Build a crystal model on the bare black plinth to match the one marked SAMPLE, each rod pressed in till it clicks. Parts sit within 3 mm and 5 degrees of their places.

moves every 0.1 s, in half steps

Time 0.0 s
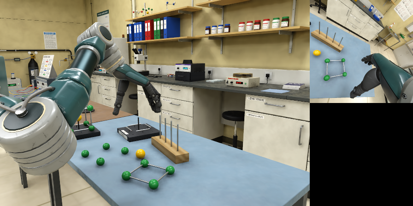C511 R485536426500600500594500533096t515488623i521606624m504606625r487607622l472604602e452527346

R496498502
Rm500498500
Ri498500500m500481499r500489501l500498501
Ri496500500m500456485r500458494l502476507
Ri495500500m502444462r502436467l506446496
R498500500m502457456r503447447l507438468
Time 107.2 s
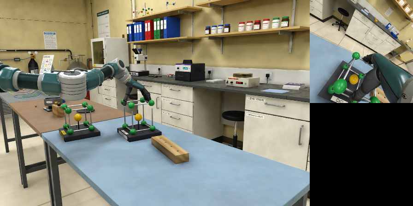C511 R476559567501600506589496546096t515482620i521610623m504608625r488609620l472602603e424523475

R500510502
R498510500
R498514500
R496516500
R496516500
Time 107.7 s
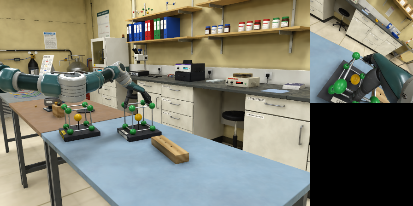C511 R476563567501600507588496546096t515482620i521610623m504608625r488609620l472602603e423525474

R498514500
R498508500
hold
hold
R496500500t499503501i500496502m500498501r500498501
Rt500499500i500499500m500499500r500499500
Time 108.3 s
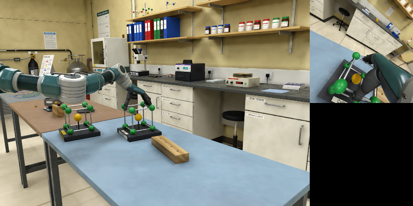C511 R476565567501600507588496546096t515481620i521610622m504608625r488609620l472602603e423526475

Rt500499499i500501499m500501499r500501499l500501499
Rt500499499i500501499m500502499r500502499l500502499
Rt500499498i500502498m500503498r500503498l500503498
Rt500498498i500503498m500503498r500503498l500503498
Rt500493496i500509494m500510494r500509494l500510493
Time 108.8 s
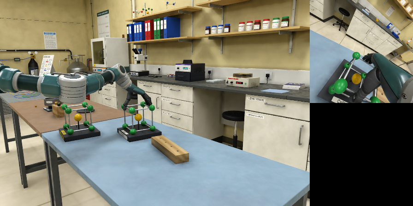C511 R476565567501600507588496546096t516478617i521613620m504611622r487612618l471605601e423526474

Rt497492495i500511492m500512492r500511493l500514489
Ri500508494
Rt500497498r500505497
hold
Rt502500500
R498488500l500502498
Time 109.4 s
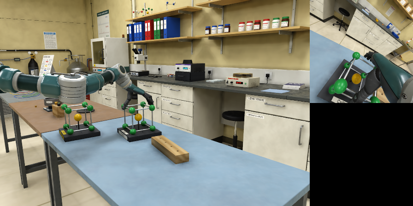C511 R476565567501600507588496546096t515471613i521622613m504623615r487623611l472617592e423526474

R498470500
R496452500
R496444500
R496432500
R496416502
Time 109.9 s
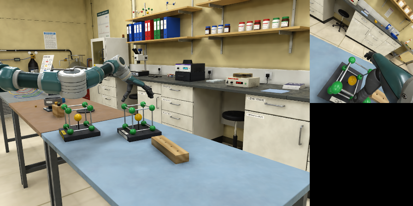C511 R476553567501600507589496546096t515471613i521622613m504623615r487623611l471619590e424520475

R496414502
R496430500
R496456500
R498480500
hold
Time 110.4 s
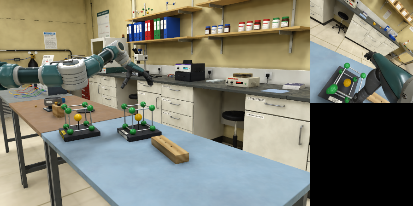C511 R476538567501600507588496546096t515471613i521622613m504623615r487623611l471619590e424513477

R496498500
hold
R496498500
hold
hold
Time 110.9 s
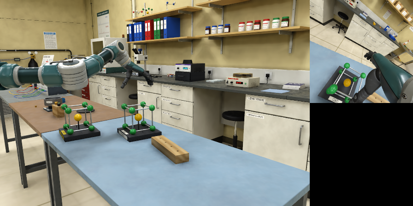C511 R476538567501600507588496546096t515471613i521622613m504623615r487623611l471619590e424513477

hold
hold
hold
hold
hold
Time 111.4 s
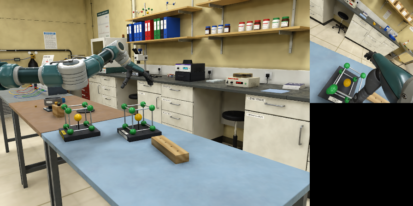C511 R476538567501600507588496546096t515471613i521622613m504623615r487623611l471619590e424513477

done
